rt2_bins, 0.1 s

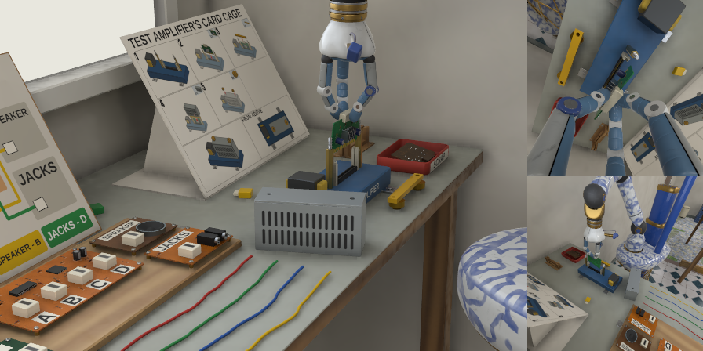R 470 73 147, 3 0 -100, 94 33 3, 7, tips 0 -16 149, 5 8 147, -9 6 147. Camera -462 1105 503, 70 -64 -32, -68 -73 -2

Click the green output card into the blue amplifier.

0 128 128 128 128 128 128 255 128 128 128 128 128 128 128 128 128
